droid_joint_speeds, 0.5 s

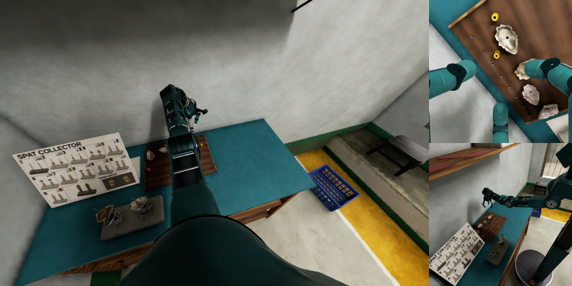R joints -12 65 42 -35 -84 -119, 712 70 214, 7 1 -100, -63 78 -3, 59, tips 0 -38 152, 33 19 152, -33 19 153. Torso joints 715. Base. Camera 107 -7 766, 64 -6 -77, -10 -100 0

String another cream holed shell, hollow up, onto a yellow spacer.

[0.00, 0.01, 0.00, 0.00, 0.00, 0.00, 0.60, 0.000, 0.000, 0.000, 0.000, 0.000, 0.000, 0.000, 0.000, 0.000, -0.091, 0.000, 0.000, 0.000]
